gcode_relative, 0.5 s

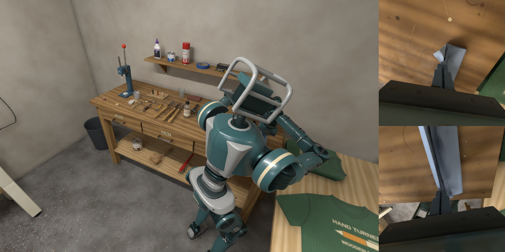R 386 93 96, -9 10 -99, 61 -78 -14, 2. L 516 196 97, -10 11 -99, 61 -78 -15, 2. Base. Camera -484 -427 836, 42 69 -59, 87 -49 5

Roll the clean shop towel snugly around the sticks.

T1 G91 G1 X35.7 Y-45.2 Z-33.1 A6.0 B4.9 C0.3 S0.0
T2 G91 G1 X36.2 Y-45.0 Z-32.4 A5.8 B4.7 C0.3 S5.1
